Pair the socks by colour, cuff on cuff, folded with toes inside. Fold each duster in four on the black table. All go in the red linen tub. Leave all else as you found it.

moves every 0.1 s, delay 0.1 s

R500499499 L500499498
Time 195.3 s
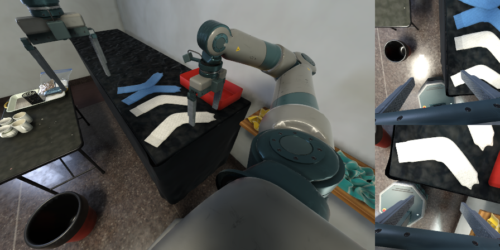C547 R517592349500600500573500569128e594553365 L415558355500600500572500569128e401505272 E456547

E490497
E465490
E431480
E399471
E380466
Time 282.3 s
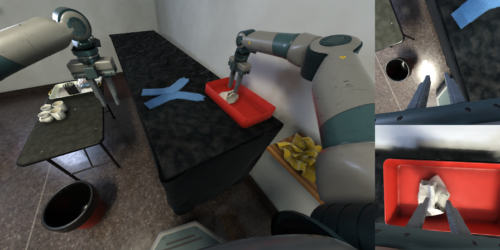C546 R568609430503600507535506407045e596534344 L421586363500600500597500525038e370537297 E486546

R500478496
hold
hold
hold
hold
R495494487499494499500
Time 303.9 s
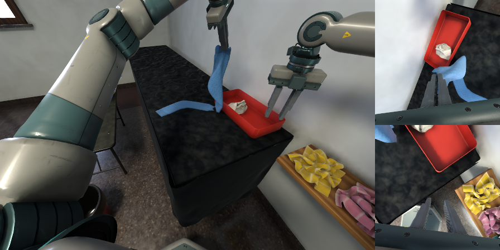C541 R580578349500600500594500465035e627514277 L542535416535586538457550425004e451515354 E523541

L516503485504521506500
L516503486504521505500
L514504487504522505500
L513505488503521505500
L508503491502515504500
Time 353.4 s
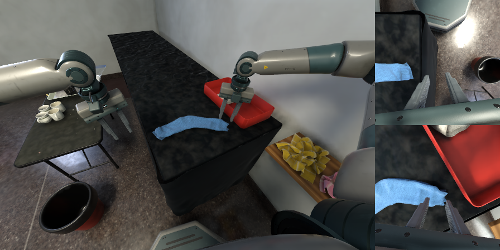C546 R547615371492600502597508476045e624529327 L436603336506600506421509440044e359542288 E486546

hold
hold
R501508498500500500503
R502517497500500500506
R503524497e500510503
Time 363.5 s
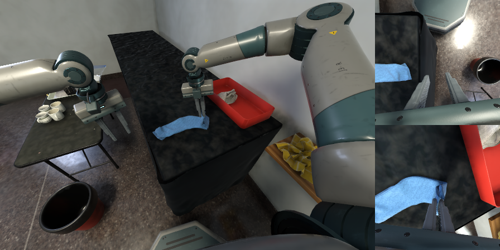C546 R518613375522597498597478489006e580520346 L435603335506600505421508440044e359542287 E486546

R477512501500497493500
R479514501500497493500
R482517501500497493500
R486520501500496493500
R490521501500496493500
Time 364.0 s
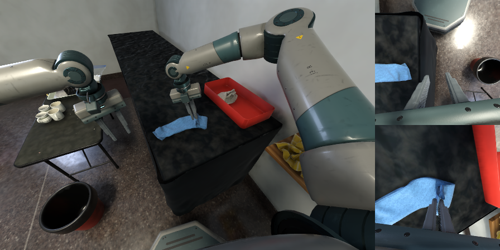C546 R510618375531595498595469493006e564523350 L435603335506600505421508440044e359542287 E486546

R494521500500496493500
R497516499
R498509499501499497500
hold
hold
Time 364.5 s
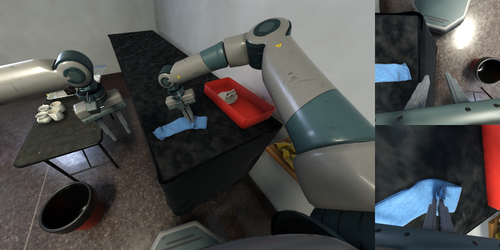C546 R507625376538592499592462497006e555527351 L435603335506600505421508440044e359542287 E486546

hold
R499499499500499503504
R497499499500499505514
R495499499500498508500
R493499499500498509510
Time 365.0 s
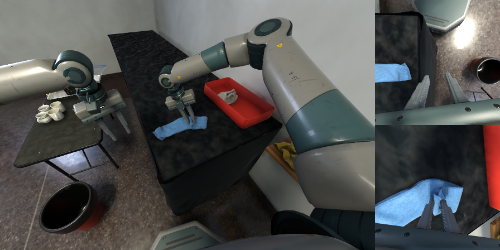C546 R506625375536593500593464498020e555528351 L435603335506600505421508440044e359542287 E486546

R492500500500498509500
R491500499500498509500
R489500499500499509500
R487500499500500508500
R484500499500500508500e501504501
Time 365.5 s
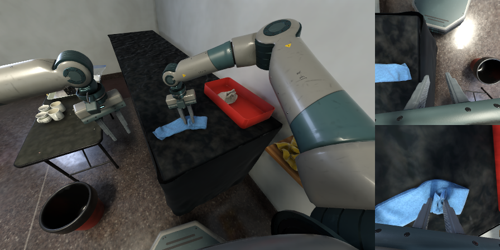C546 R503625376526597500597474500030e561528351 L435603335506600505421508440044e359542287 E486546

R483500499500500507500e498504501
R482499499500500507500e498504501
R482499499500500507500e499505501
R484499499500500508500e501505501
R488498499500500507500
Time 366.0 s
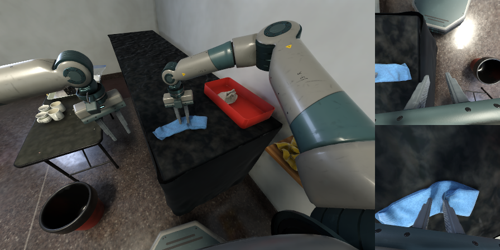C546 R496626376516599500599484500030e561529351 L435603335506600505421508440044e359542287 E486546

R493493499500500505500
R497484499500500503503
R499472499
R500461499
R500456499
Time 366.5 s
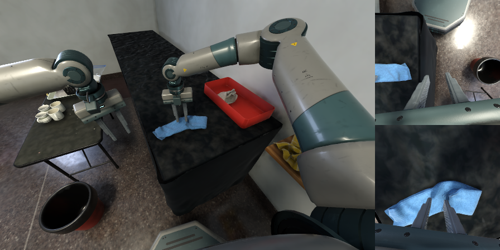C546 R493620376510599500599490500033e563527351 L435603335506600505421508440044e359542287 E486546

R501456499500500500504
R504460502500499501500e506481494
R509465505500499502503e511483494
R517469510500499503500
R525472515500499503500
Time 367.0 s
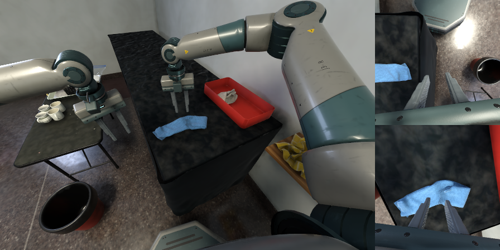C546 R494605376509600501600491501040e566519349 L435603335506600505421508440044e359542287 E486546

R533473521499498503500 L502500500
R540475525499498503505 L503500501500500500503
R545476529500498503500 L506502503
R550477531500499503500 L508503505500501500500
R552479533500499503500e533501492 L511505507
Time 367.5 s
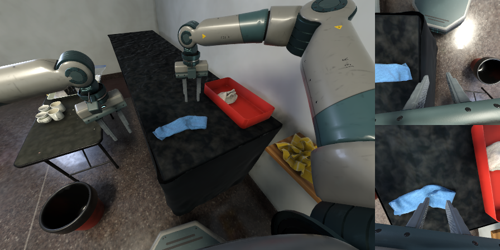C546 R508595385505600500600495503045e578517346 L436603336506600505421508440047e359542288 E486546

R552481533500499503505 L514506509
R551483531 L517508512501501499500
R549484529500498502500 L519509513
R546486527500497502500 L521510515501502499500
R544487526501496501500 L523510516
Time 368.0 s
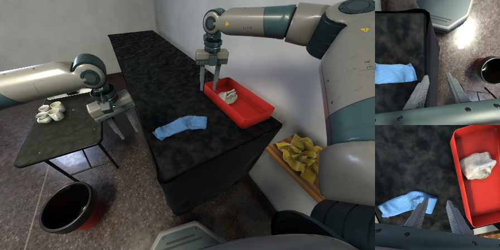C546 R525589397501600500600499504050e590518343 L441606339507600505420508441047e363544292 E486546

R542488525501496500500 L524511517
R541489525501496500504 L525512517500501500500
R541490525500496499500e503502499 L526513518500501500500e525506522
R541491524500496499500 L526513519501501500503
R541492524500495499500 L527513520501501500500
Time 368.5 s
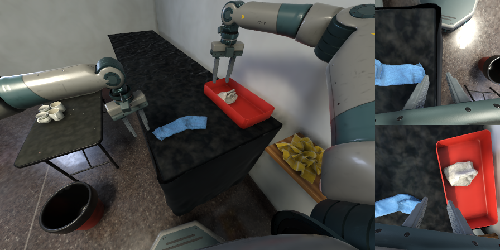C546 R542585407499600500600501510054e596520341 L450611346507600505419509442047e372546300 E486546

R539493523501495500500 L526512519
R529495516 L519509513
R517497509 L511505507
hold
hold
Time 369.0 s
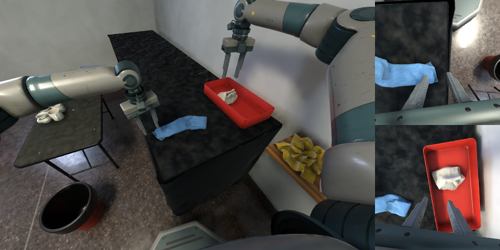C546 R555583415499600500599501515054e597521340 L459615353507600505418509443050e380548307 E486546

hold
L500499499500501500500
hold
hold
hold
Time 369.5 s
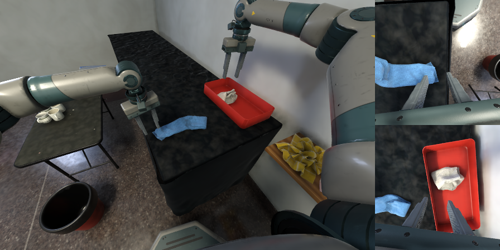C546 R556583415500600500599500515054e598521341 L459615353507600505418509443050e380549307 E486546

hold
hold
R498498498
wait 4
L506508504500499499500
L513517509501498499497
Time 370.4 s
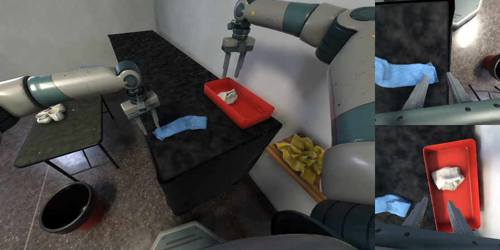C546 R555583415500600500599500515054e598521341 L459615353507600505418509444050e381549307 E486546

L516525512
L515526511501497499500
L509526507
L505524502
L501521500
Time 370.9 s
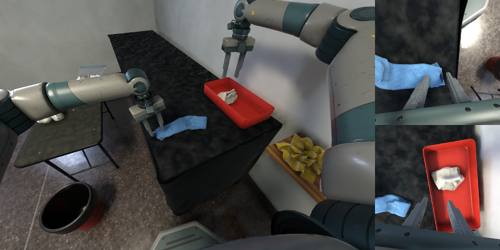C546 R555583415500600500599500515054e597521340 L464624357508600505420510441047e385554310 E486546

L500517499
L499511499
hold
hold
L499503499500500500495
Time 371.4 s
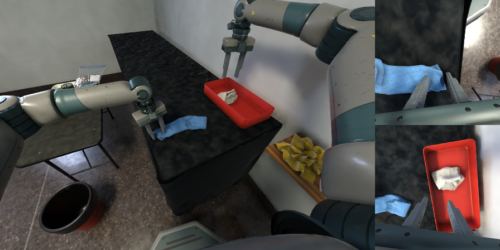C546 R555583415500600500599500515054e598521341 L464630357508599506420510441047e385558310 E486546

L500503499
hold
L501502500
L501502501501500500492
L502502501
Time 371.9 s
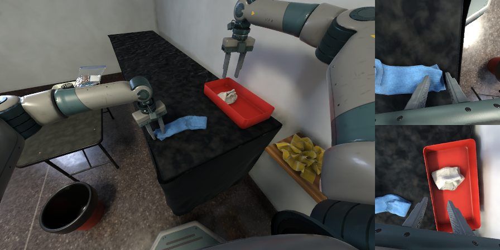C546 R555583415500600500599500515054e597521341 L464630357508600505420509441044e386558310 E486546

L502502501500500500492e503498502
L503502501e505499503
L503502501500500500494
L504502502
L504502502500500500494
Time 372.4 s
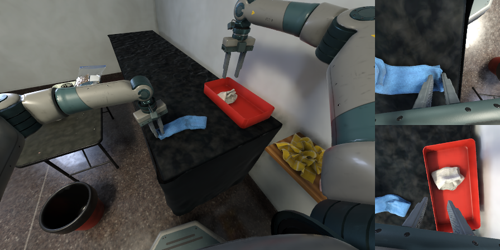C546 R555583415500600500599500515054e597521341 L465629358508599506420510441023e387557311 E486546

L504502502
L504502502500500500493
L504502502
L503502502500500500496
L503502502
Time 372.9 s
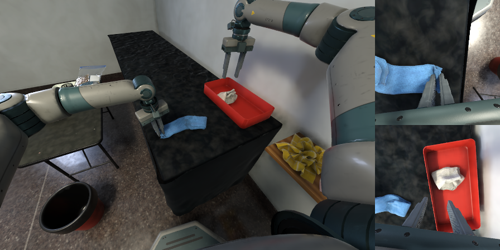C546 R555583415500600500599500515054e597521341 L467630359508599506420510441011e388557312 E486546

L503502501
hold
L502502501
hold
hold
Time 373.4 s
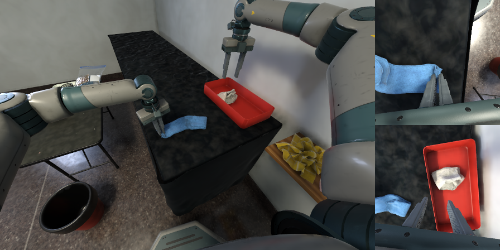C546 R555583415500600500599500515054e597521341 L468629360508599506420510441007e389557312 E486546

hold
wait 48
L502493499500502500500
L503483500500504501500
L506475501499505501500
L508471502499506502500
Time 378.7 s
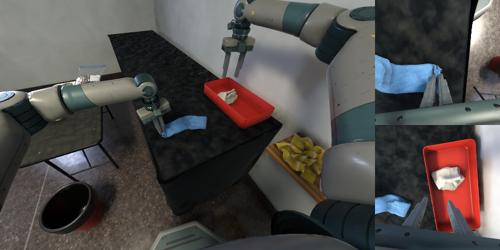C546 R555583415500600500599500515054e597521340 L468627360508600506419510443006e390556312 E486546

L511471503499506501500
L514473505499506501500
L517474506499506501500
L520476507499506502500
L522477507499506502500
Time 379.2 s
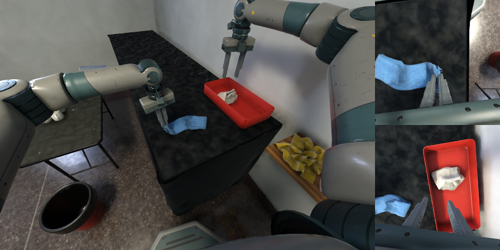C546 R555583415500600500599500515054e597521340 L473617362506600503414507449006e395550315 E486546

L525479509500506502500
L527482509500506501500e532487511
L529484510500505501500
L529486511500505501500
L531489511500506501500
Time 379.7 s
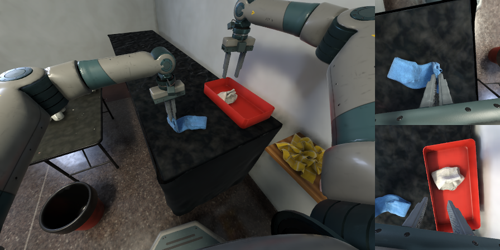C546 R555583415500600500599500515054e597521340 L484610366504600502410505456006e407545319 E486546

L531492511500506502500
L531495511500506502500
L531498511500506502500
L530501511500506501500
L529505510500506501500
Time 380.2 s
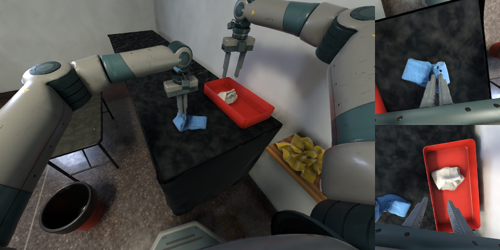C546 R555583415500600500599500515054e597521340 L496607370502600501407502463006e421543323 E486546

L527507510500506501500
L526510509500506502500
L524513508500506502500
L522516507500506502500
L519518506500505501500
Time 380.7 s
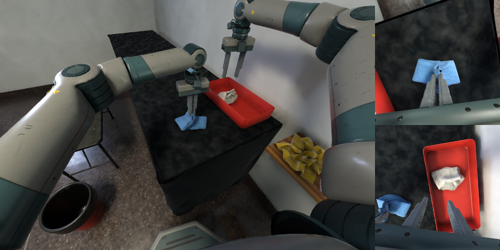C546 R555583415500600500599500515054e597521340 L505610374500600500405500470006e436545324 E486546

L515519506500505501500e527509500
L512521505500505501500e522511499
L509523503500506502500
L506523501501506501500
L503517500
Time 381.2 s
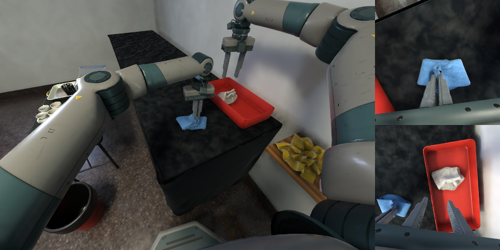C546 R555583415500600500599500515054e597521340 L512620377498600499403498478006e445549325 E486546

L501509500
L500503499500501500500
hold
hold
hold
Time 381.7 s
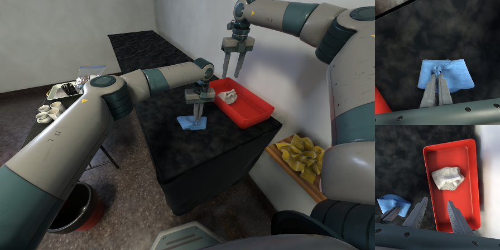C546 R555583415500600500599500515054e597521340 L513624377497600499402497481006e447552325 E486546

L500499499
L501500499501500499500
L503500500501500498500
L504500500501500497503
L505500500
L505499500500500499512
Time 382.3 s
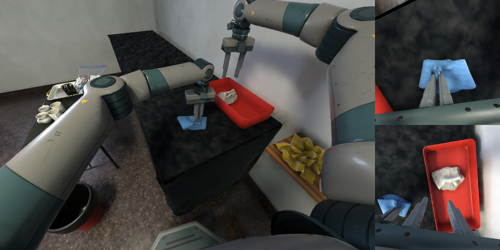C546 R555583415500600500599500515054e597521340 L514624377499600500402499481009e447552325 E486546

L505499500
L506499500500500500510
L507499500
L507499500
L509499500501500498500
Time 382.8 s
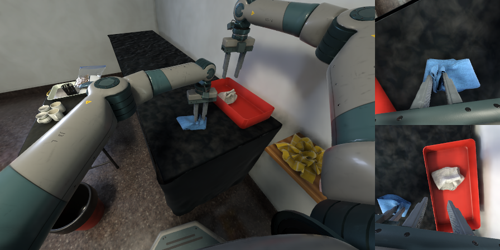C546 R555583415500600500599500515054e597521340 L516624378500600500402500481030e449553324 E486546

L511499501501500496500
L514499502501500495500
L516499502501500495500
L517499502501500495500
L517499502502500494500
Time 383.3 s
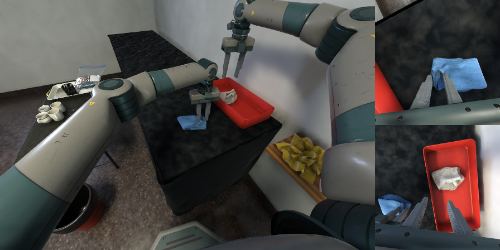C546 R555583415500600500599500515054e597521340 L521624379504600501402504481030e452554324 E486546

L515500502502500494500
L511498501501500494500
L508492500501500496500
L505482500501500497503
Re496502502 L503468499e505481500
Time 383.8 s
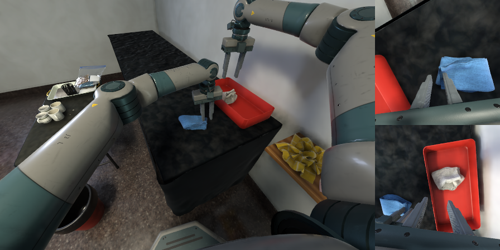C546 R555583415500600500599500515054e597521340 L526623380511599502403511481031e453555324 E486546

L501458499
L501455499500500500500
L500457498
L499465498499496501500
L497473498499492501503
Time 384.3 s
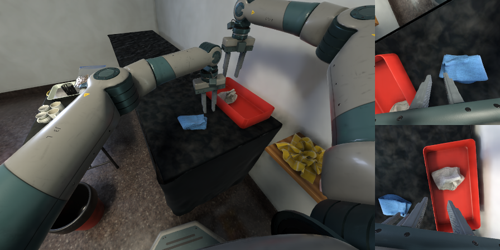C546 R555583415500600500599500515054e597520340 L527608380512599503403512481033e453547324 E486546

L494479497499489501500
L491483495499488501500
L487484494499488501500
L484484493499487501500
L481485491499487501500
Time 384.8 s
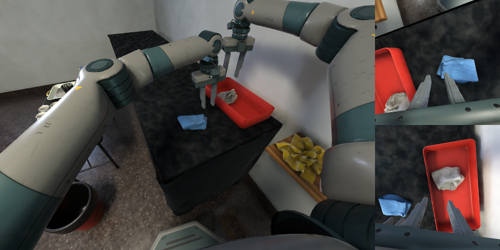C546 R555583415500600500599500515054e597520340 L524601379510599503406510467036e452542323 E486546

L479485490499487502500e482490500
L475486489499487502500e476489499
L472487488499487502500e474489499
L468488486499487501500
L465488485498487501500
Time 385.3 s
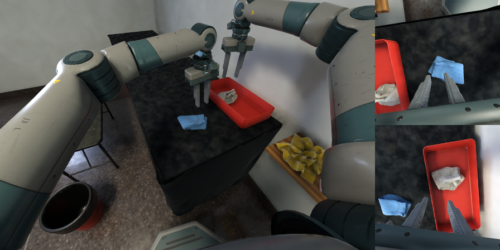C546 R555583415500600500599500515054e597520340 L517596376508600503412508452036e443537324 E486546

L462488484498488501500
L460489483498488502503
L458490482499488502500
L455491481499487502500e458493493
L452491480499487501500e454493491
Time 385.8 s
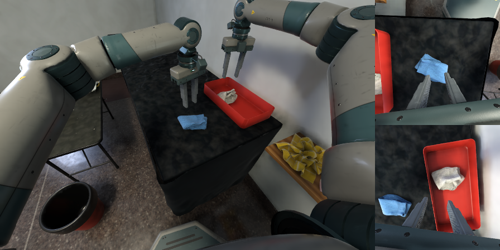C546 R555582415500600500599500515054e597520340 L501592370505600503423506437039e428534323 E486546

L449492478498487501500e453493489
L447493477498487501500
L444493476498487502500
L442494475498487502500
L439495474498487502500
